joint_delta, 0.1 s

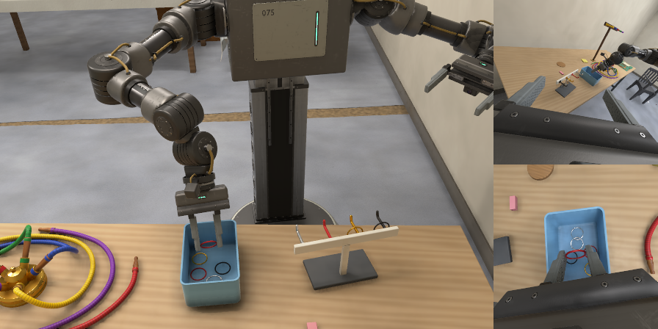R joints 85 37 -92 87 -62 -23 -52, 679 -273 100, 49 4 -87, 10 -99 1, 37. L joints 32 67 -11 118 -46 15 -94, 533 298 327, 54 -80 -24, -80 -58 12, 110. Torso joints 720. Camera 1360 -221 786, -81 5 -58, 9 99 -5

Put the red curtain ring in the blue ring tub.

R473471489429513529465490 L499501501501501500500500
